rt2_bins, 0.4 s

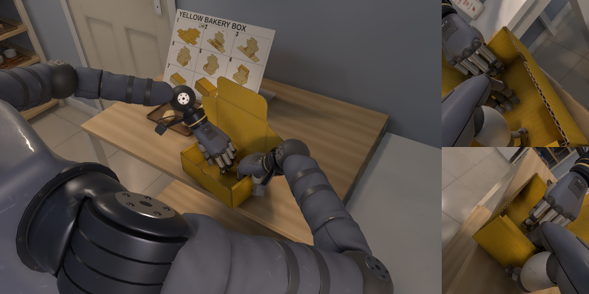R 516 -110 804, 14 3 -99, 8 100 4, 4, tips 16 39 123, 20 59 125, 4 58 124, -12 58 120, -28 57 109. L 538 25 798, 11 -3 -99, 18 98 -1, 37, tips 14 -24 124, 21 -77 125, 4 -74 125, -12 -75 121, -27 -78 109. Base. Camera -24 -417 1500, 60 45 -66, 56 -82 -5

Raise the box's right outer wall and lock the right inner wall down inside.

0 139 127 125 128 128 147 255 126 121 131 128 131 129 128 130 128 128 128 129 128 128 128 129 128 128 128 127 146 149 128 128 128 128 128 128 128 128 128 128 128 128 128 128 128 128 128 128
